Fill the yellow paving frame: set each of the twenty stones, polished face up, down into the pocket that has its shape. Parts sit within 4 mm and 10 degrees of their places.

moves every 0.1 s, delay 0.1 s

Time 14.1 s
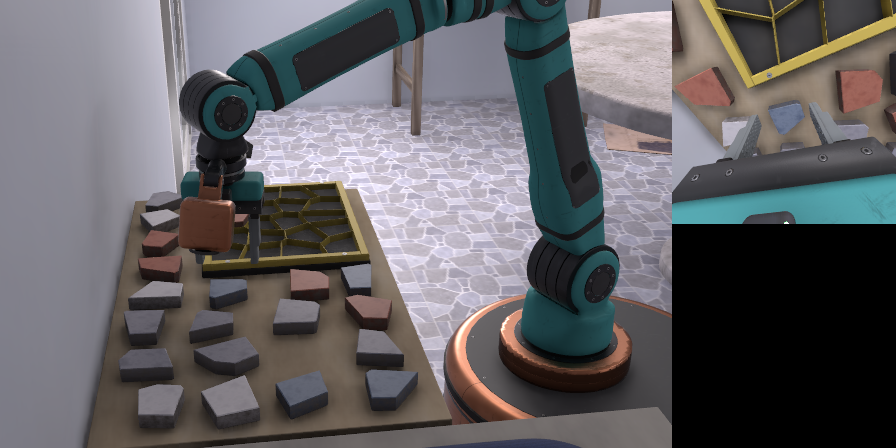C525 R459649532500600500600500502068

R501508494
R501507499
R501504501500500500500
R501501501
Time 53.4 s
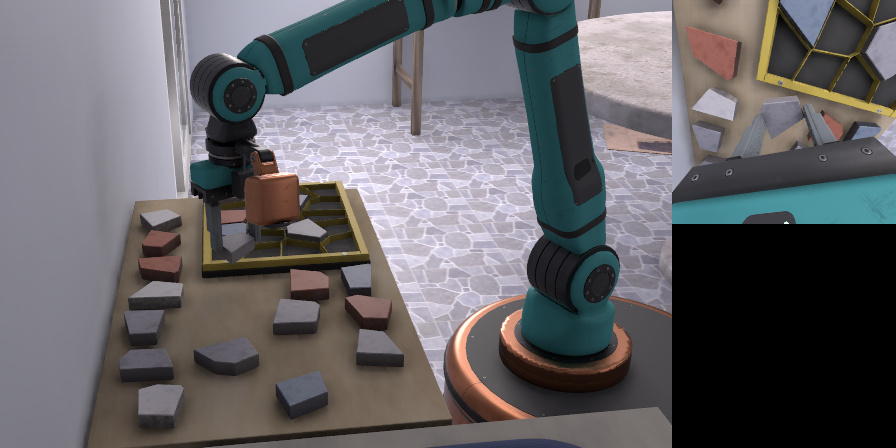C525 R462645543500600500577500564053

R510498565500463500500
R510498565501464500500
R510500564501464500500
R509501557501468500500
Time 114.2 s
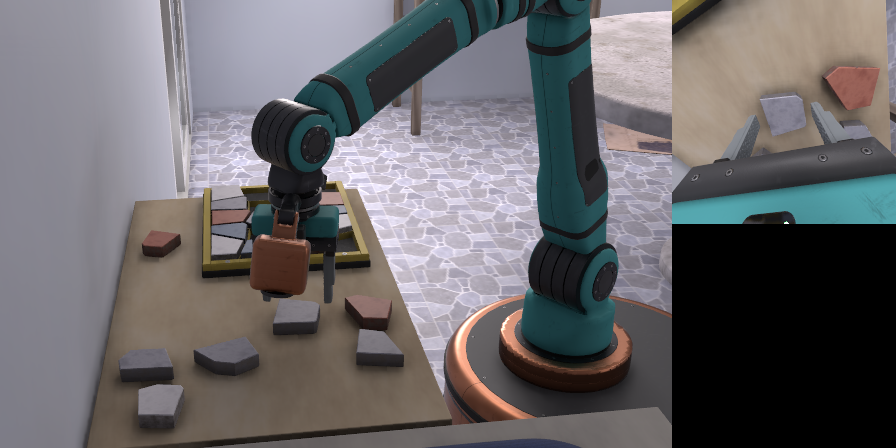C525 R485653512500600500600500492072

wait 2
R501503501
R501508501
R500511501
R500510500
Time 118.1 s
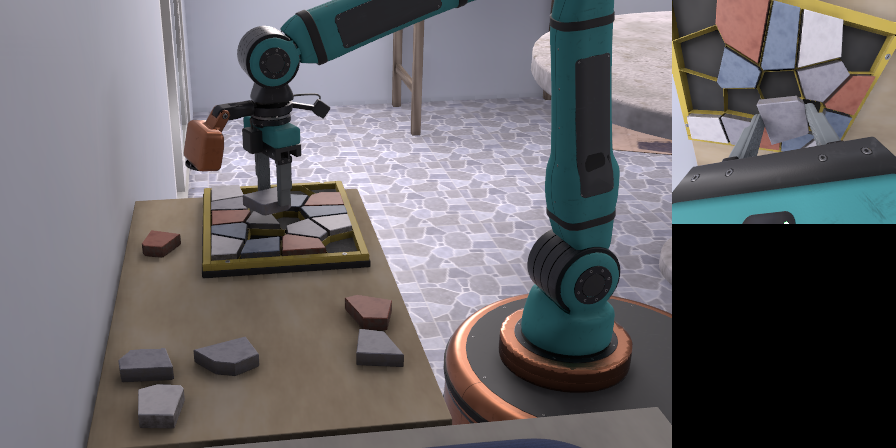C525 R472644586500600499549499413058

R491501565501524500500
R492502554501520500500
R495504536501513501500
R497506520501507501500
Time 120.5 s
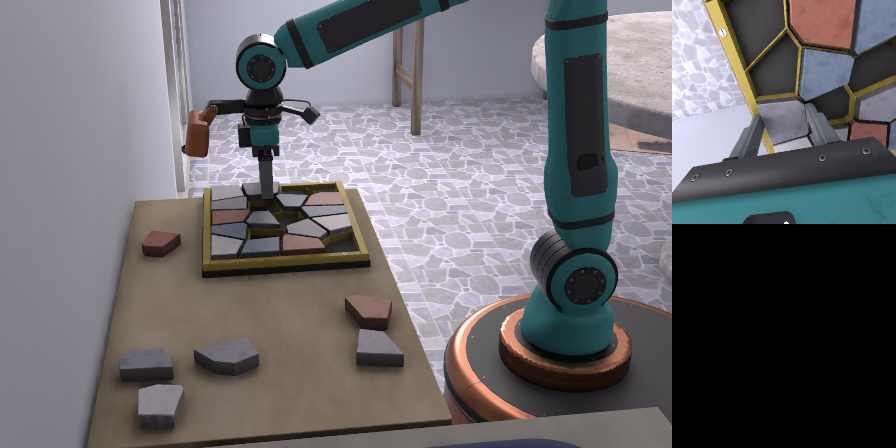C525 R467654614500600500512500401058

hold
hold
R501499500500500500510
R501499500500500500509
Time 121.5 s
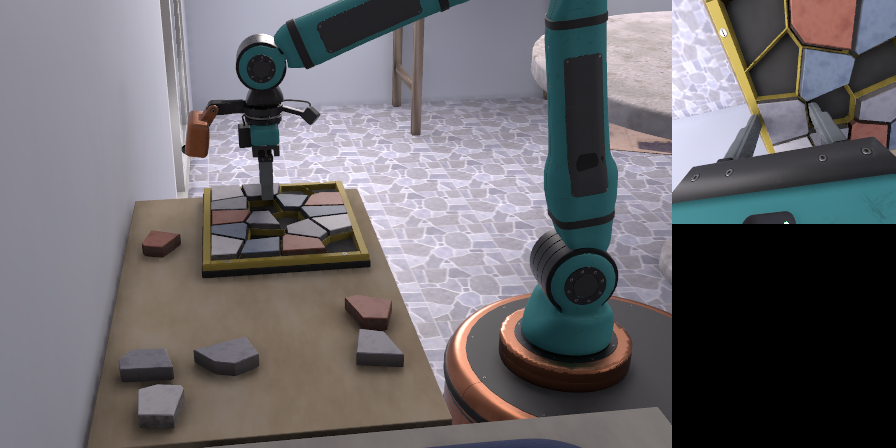C525 R467654615500600500512500401067

R493485491500489500500
R485488483500478500500
R476492472500466500513
R469496464500455500500
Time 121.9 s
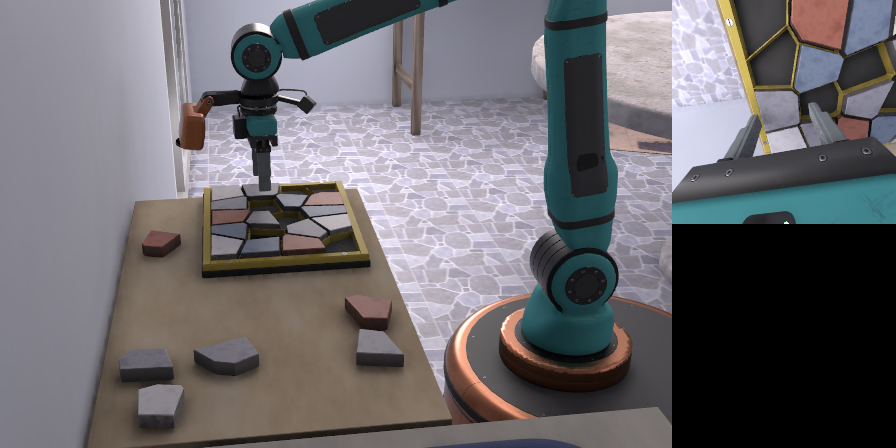C525 R465649612500600500521500402067

R464498459500449500500
R462499457499446500500
R462499457499445500500
R462499457499445500500
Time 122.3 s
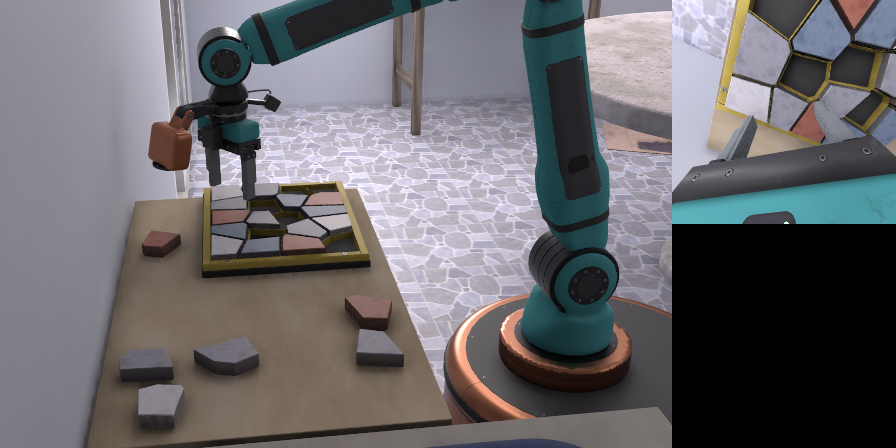C525 R452648597500600501577500437080

R462499457499445500500
R462499457499446500500
R465501460500450500500
R470502465500456500500
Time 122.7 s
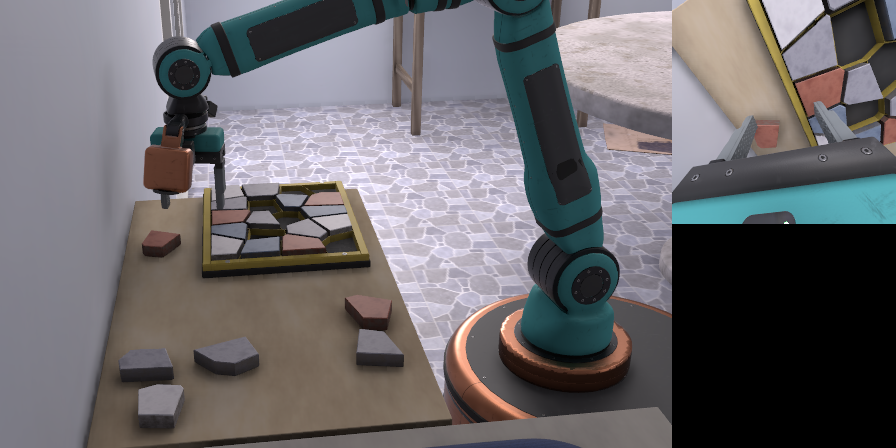C525 R437648580500600500600500503080

R478504474499467500500
R487506485499480501500
R494508494499490501500
R499508498
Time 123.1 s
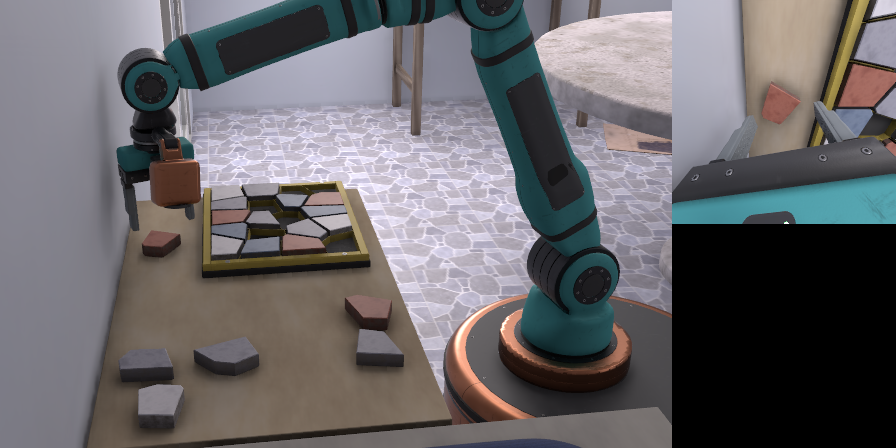C525 R428650569500600500588500547080

R500506500
hold
hold
R501499501
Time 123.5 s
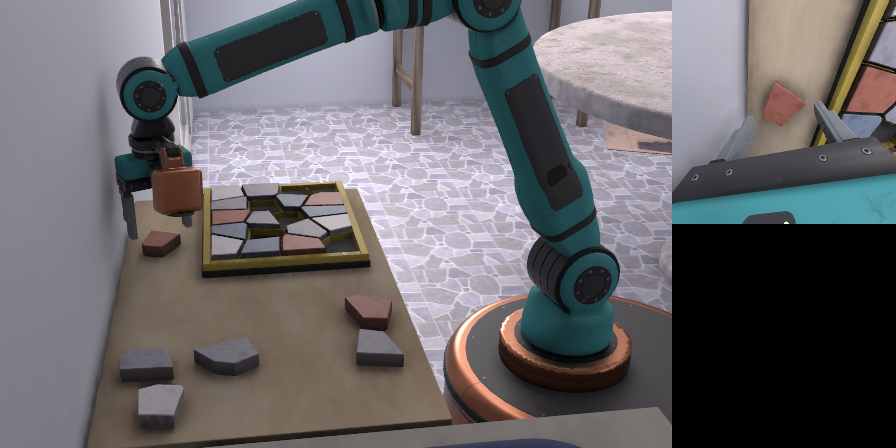C525 R428653569500600500586500550080

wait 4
R501498502
hold
hold
hold
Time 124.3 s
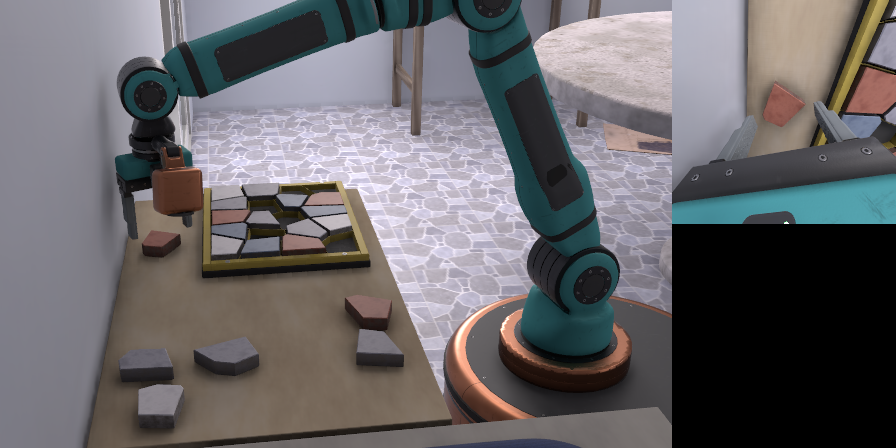C525 R428653569500600500587500550080

R501503501
R501507501
R501510501
R501509501
R501505501
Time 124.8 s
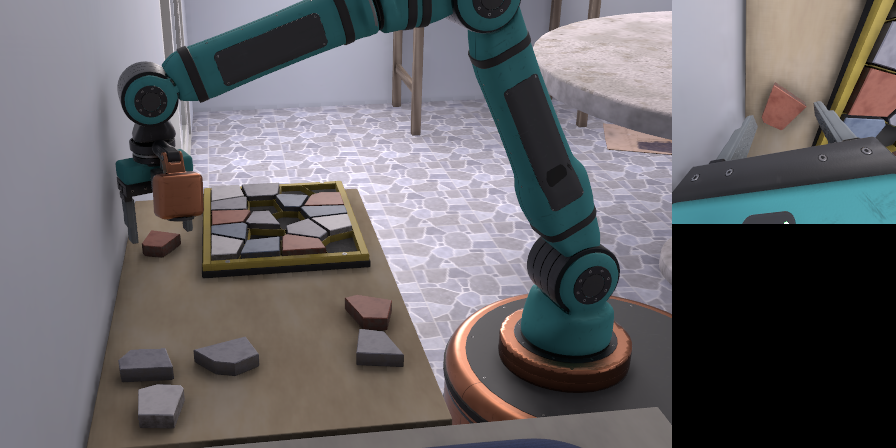C525 R428655569500600500587500550080

hold
hold
R501499501500500500481
hold
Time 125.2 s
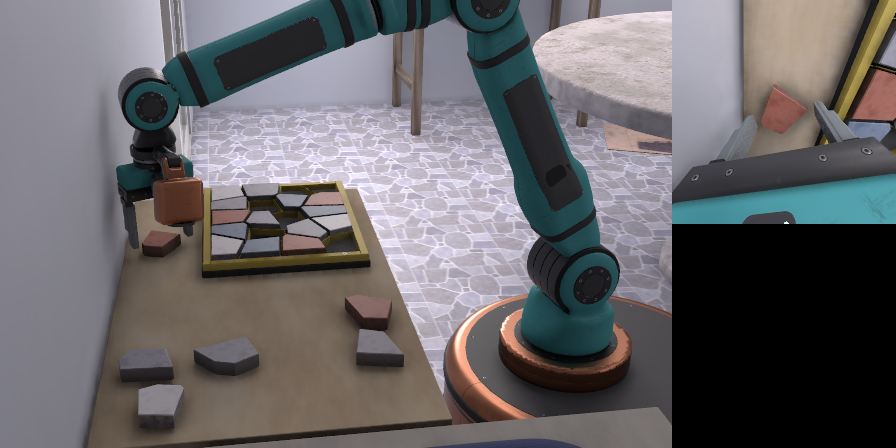C525 R428657569500600500587500550080

hold
hold
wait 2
R501490500
R501481500
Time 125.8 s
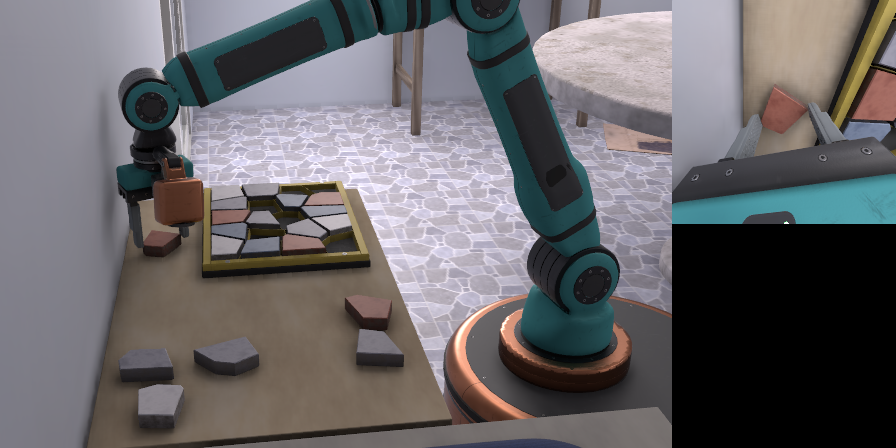C525 R428657569500600500587500550065

R502471501
R505469502500501500500
R509473502500503500500
R513481501500507500500
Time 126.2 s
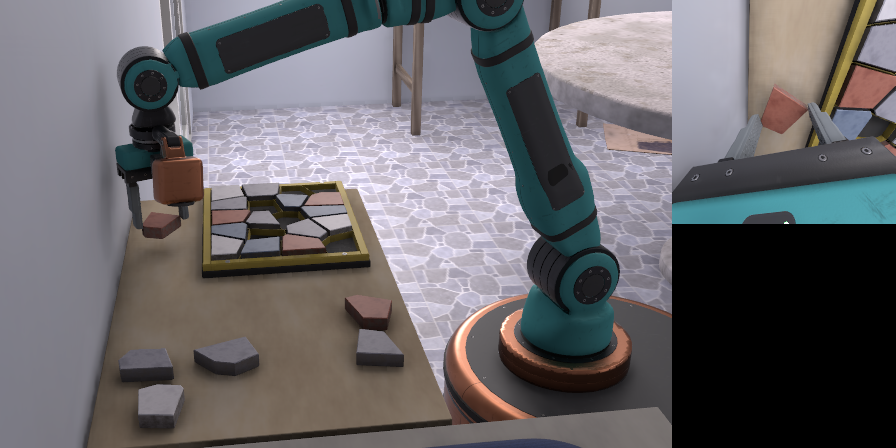C525 R428648569500600500587500549065

R518488501500517500500
R522493501500529500500
R524497502500542500500
R524498502500551500500
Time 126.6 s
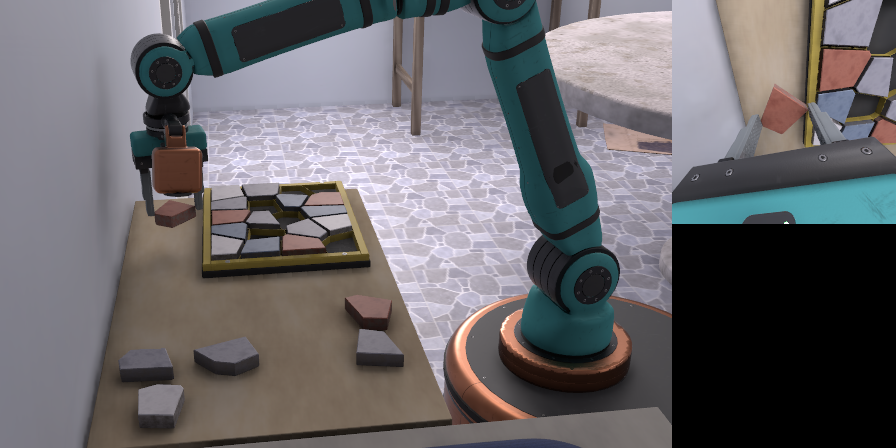C525 R435644569500600500597500525065

R523498502500556500500
R523498502500558500500
R522498502500558500500
R521499501500558500500
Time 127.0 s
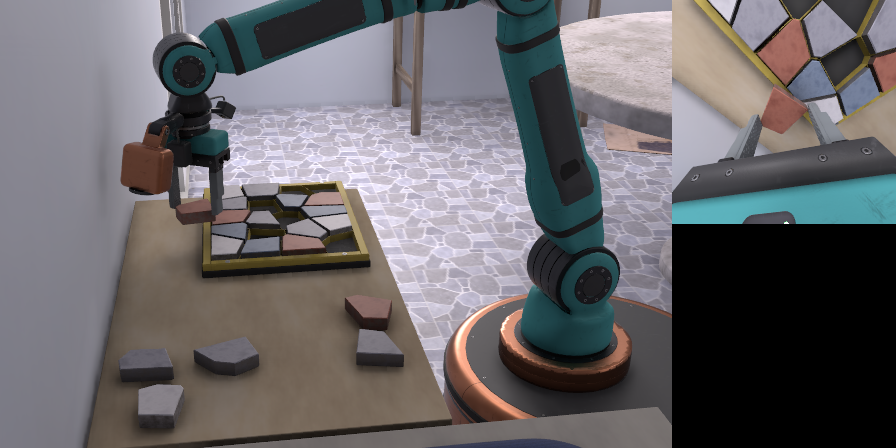C525 R443644570500600500589500454065

R519498501500558501500
R518498501500558501500
R517498501500558500500
R517498501500559500500
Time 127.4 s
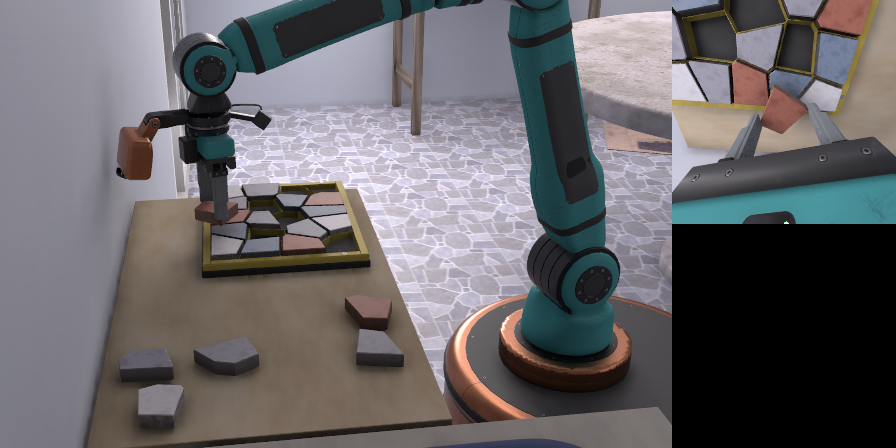C525 R450644570500600500534500406065

R515498500500559500500
R515498501500558500500
R515498501500558500500
R515498501500558500500
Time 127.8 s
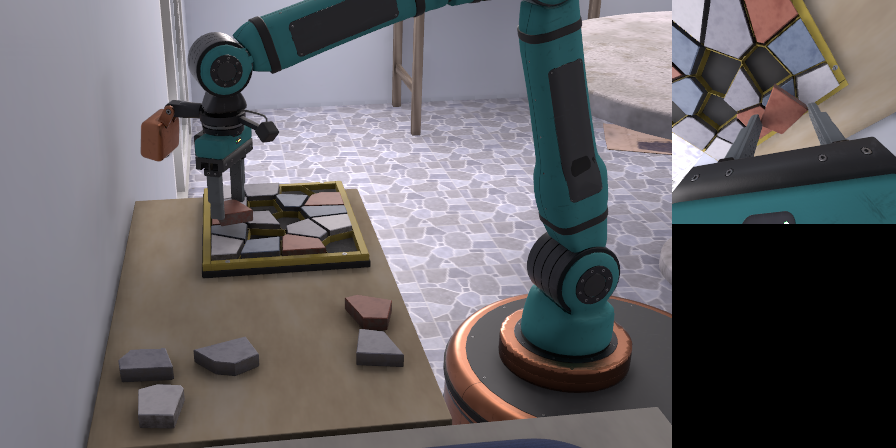C525 R456644570500600499459499409065

R515498500500559499500
R515498501500559499500
R516498501500558499500
R516499501500558500500
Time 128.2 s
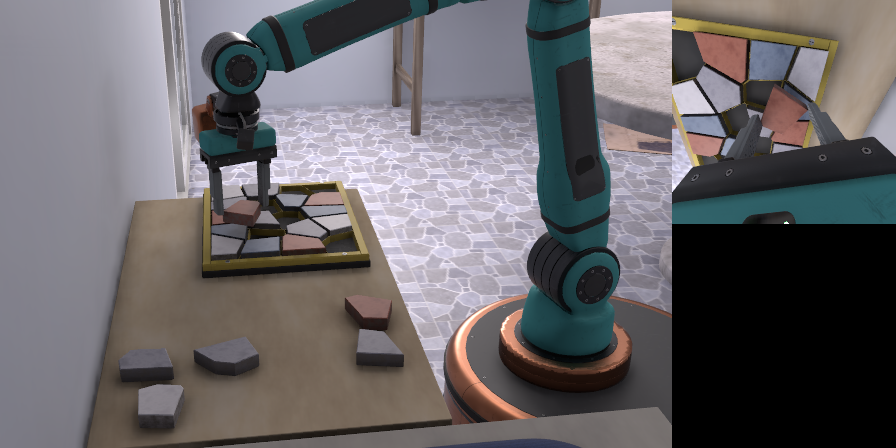C525 R460644570500600500411500454065

R517499500500558500500
R516499500500557500500
R515500501500550499500
R513502501500542499500
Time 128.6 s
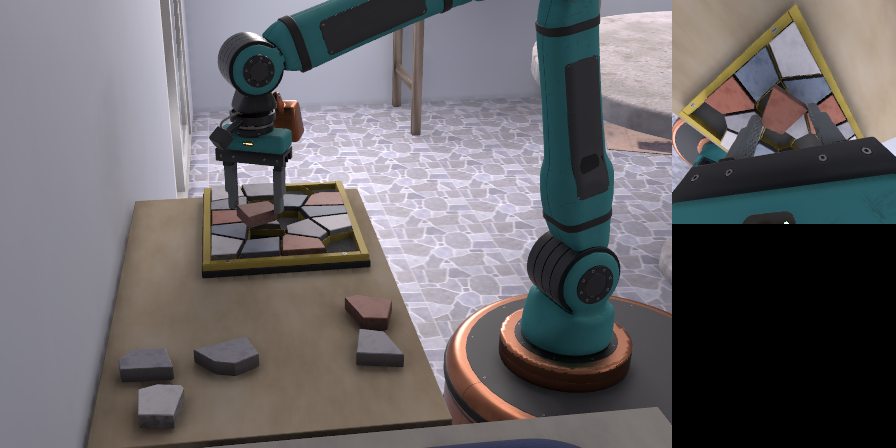C525 R467644570499600500406499535065

R509503501500528499500
R505505501500516500500
R502506501
R501505501500502500500
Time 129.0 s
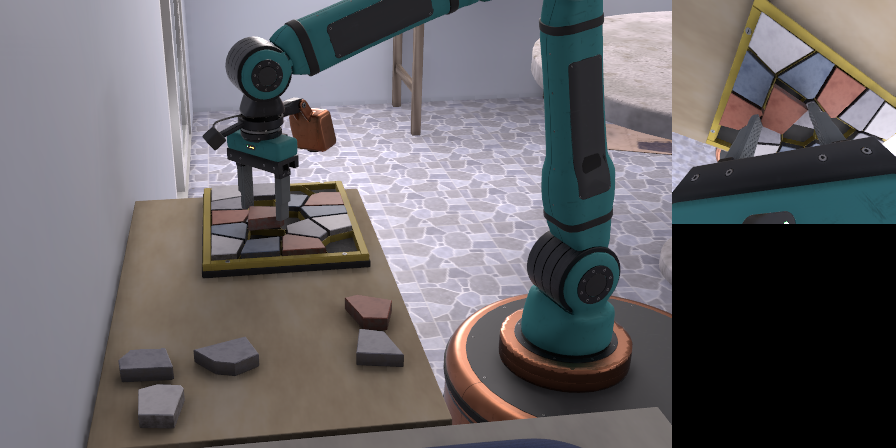C525 R470646571500600500423500564065

R501502501
R501500501
hold
R501498501499501500500
hold
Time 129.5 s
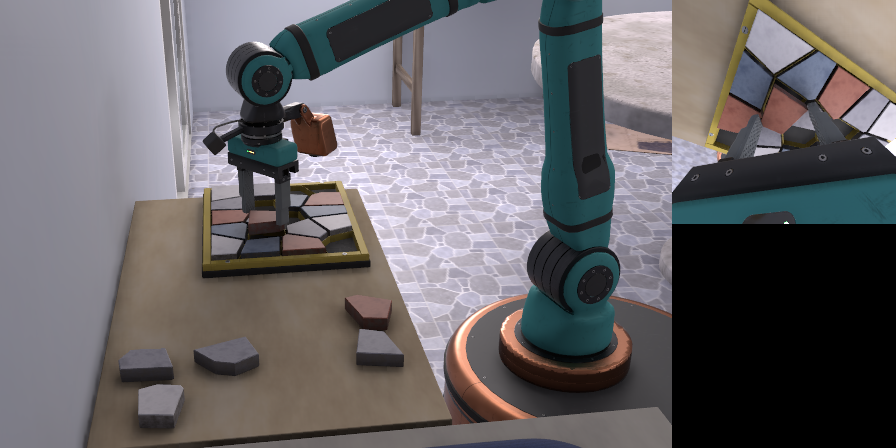C525 R470648571500600500424500565065

hold
R501503500
R501508500
R501510500
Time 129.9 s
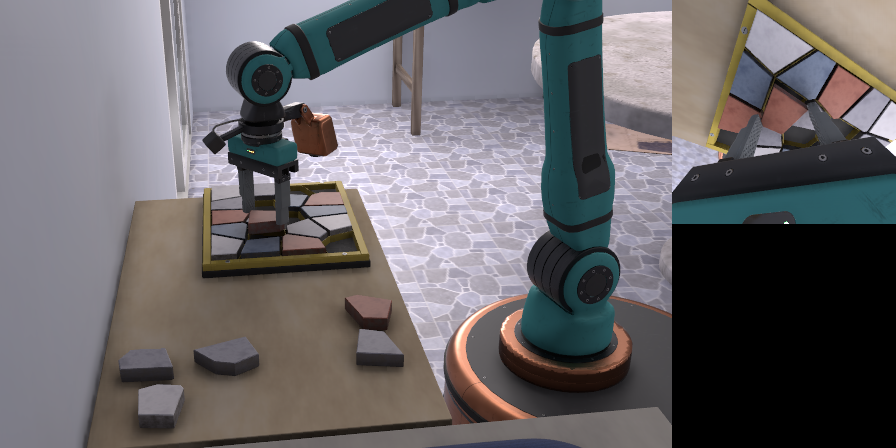C525 R470648571500600500424500565065

R501509501
R501507501
R501505501
hold
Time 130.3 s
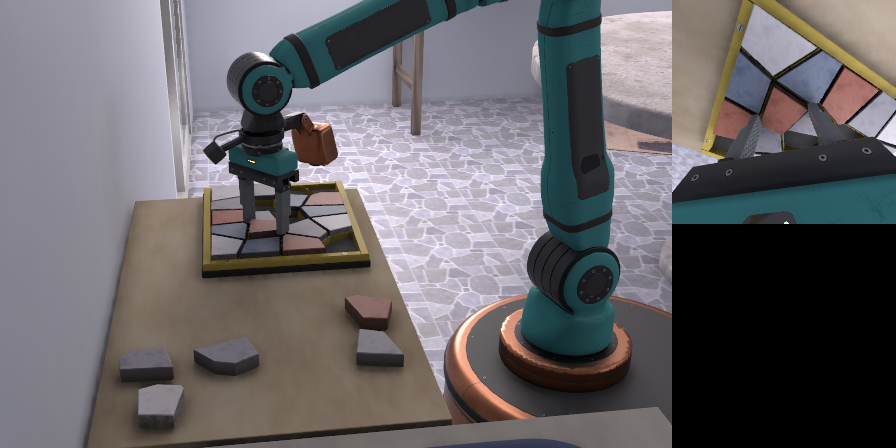C525 R470652571500600500424500565065

hold
hold
R500498501500500500510
R500499501500500500509
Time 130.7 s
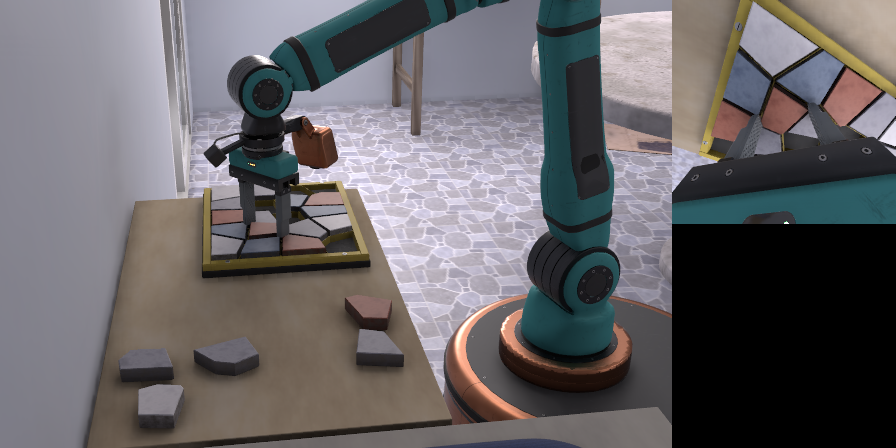C525 R470653571500600500424500565065

hold
R501499500
R501498500
R501495501
R501492501
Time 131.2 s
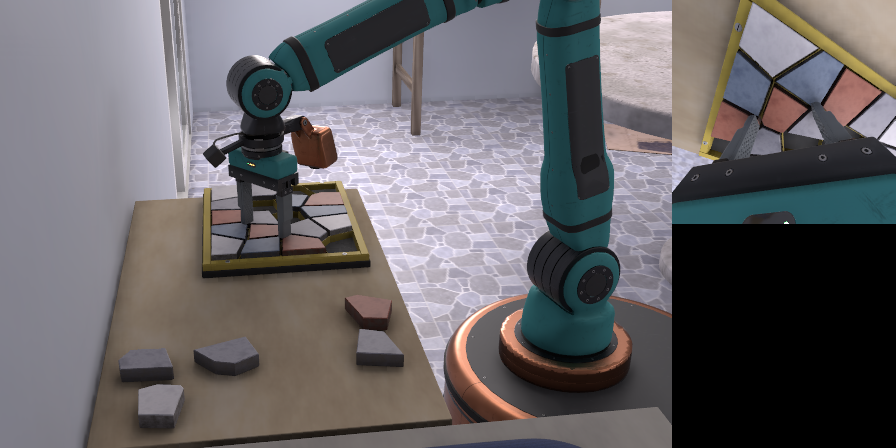C525 R470653571500600500424500565074

R500489498
R499488492500498500500
R496490479500496500500
R493492464500494500488
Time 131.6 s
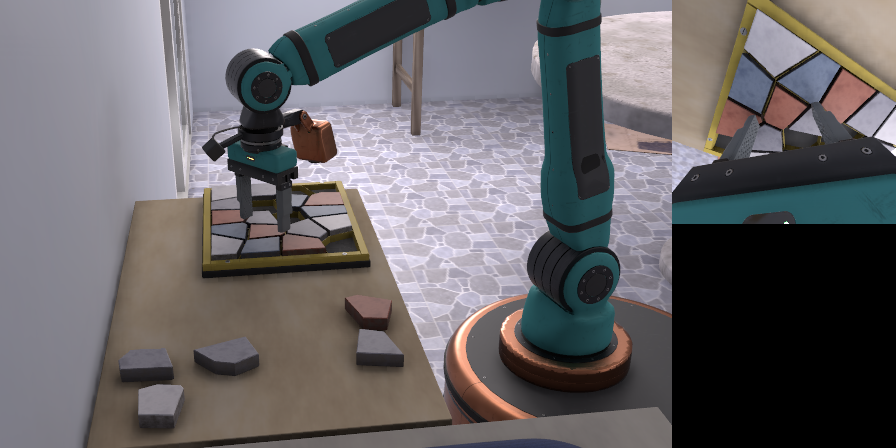C525 R469650570500600500424500565074

R489495448500492500500
R486497438500490500500
R485499432500489500500
R485499430499488501500
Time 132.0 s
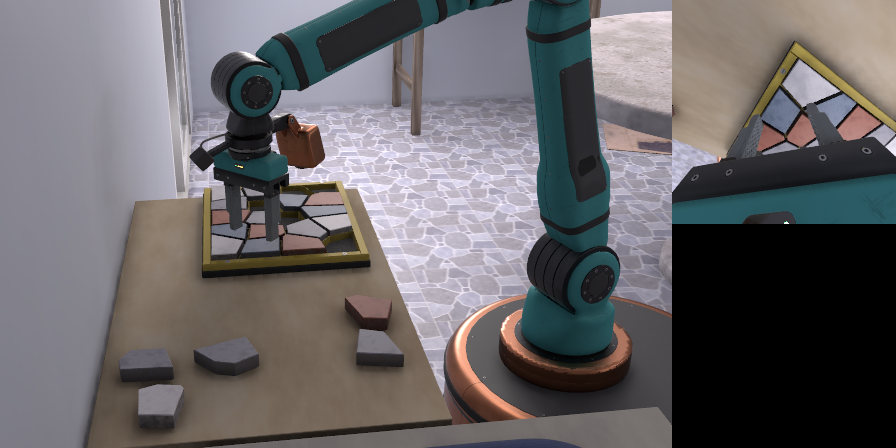C525 R467648556500600500419500559062

R485499429499488501500
R485498430499488500500
R485499430499489500500
R485499430499489500500
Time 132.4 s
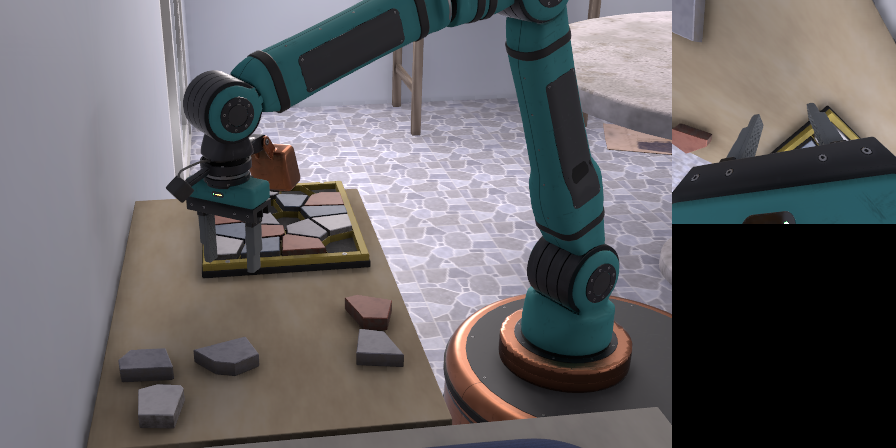C525 R461648529500600501411500546062

R485499430499489501500
R485498430499488500500
R485498430499488500500
R485499430499488500500
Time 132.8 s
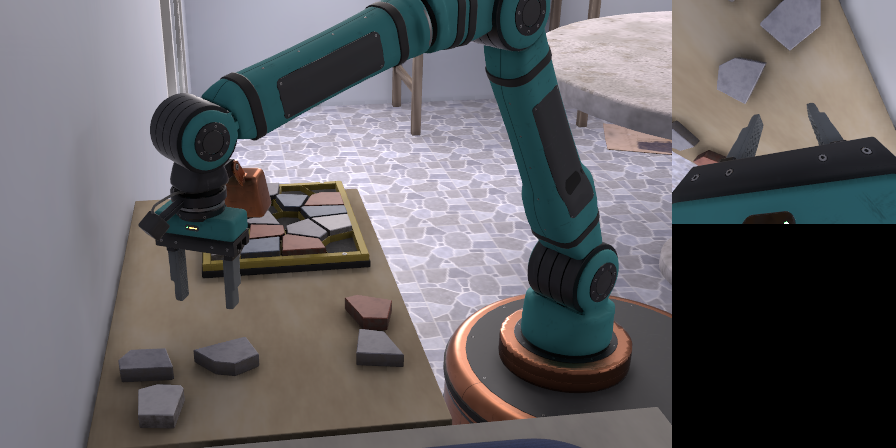C525 R455648502500600501405500532062

R484499430499489501500
R485500432499489500500
R487501440499490500500
R489503451499492500500
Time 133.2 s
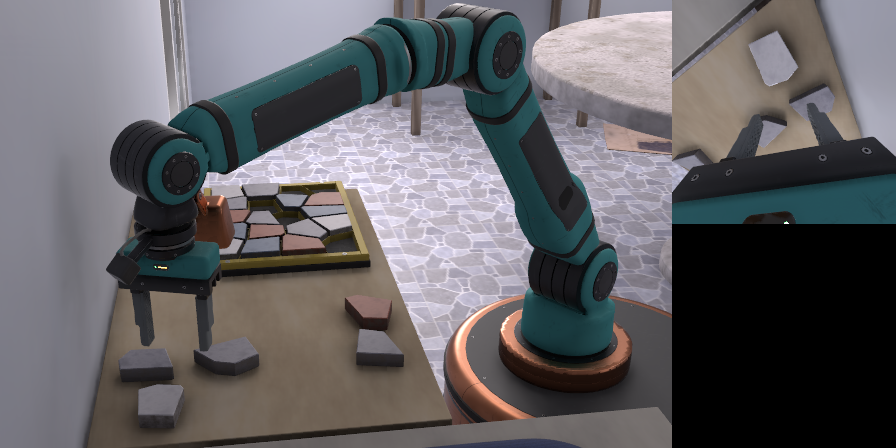C525 R449648473500600501401500516062

R493505468499495501500
R497507482499497501500
R499507494
R500507499
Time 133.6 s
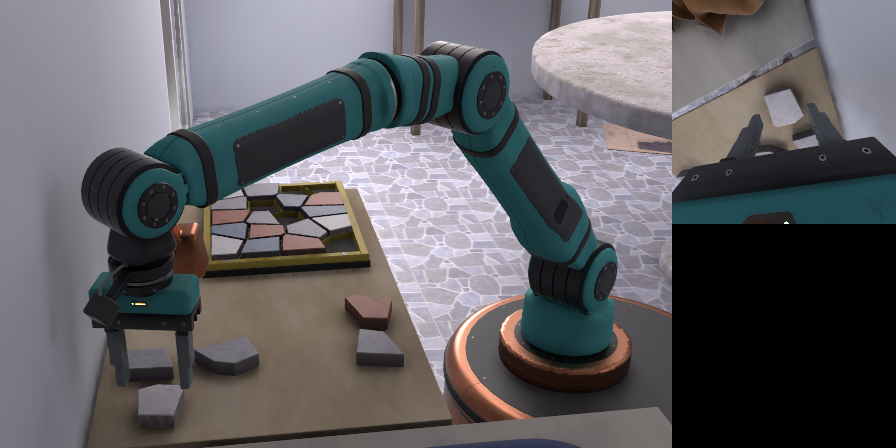C525 R446650459500600500400500508062

R501504501500500500500
R501501501
hold
hold
